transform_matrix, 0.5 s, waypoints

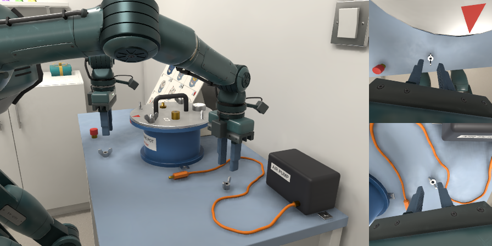R 571 -241 67, 0 1 -100, 25 -97 -1, 32. L 319 48 88, 0 0 -100, -32 -95 0, 32. Base. Camera 231 -846 402, 33 89 -32, 94 -35 0
right matrix: 0.969 0.245 -0.001 0.571 0.245 -0.969 0.006 -0.241 0.000 -0.006 -1.000 0.067; gripper: 0.032
left matrix: 0.947 -0.322 0.003 0.319 -0.322 -0.947 0.002 0.048 0.002 -0.003 -1.000 0.088; gripper: 0.032
base: 0.000 0.000 0.000

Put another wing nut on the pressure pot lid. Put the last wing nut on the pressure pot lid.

right matrix: 0.968 0.250 0.000 0.571 0.250 -0.968 0.005 -0.241 0.001 -0.005 -1.000 0.068
left matrix: 0.880 -0.475 0.003 0.308 -0.475 -0.880 0.002 0.046 0.002 -0.003 -1.000 0.067
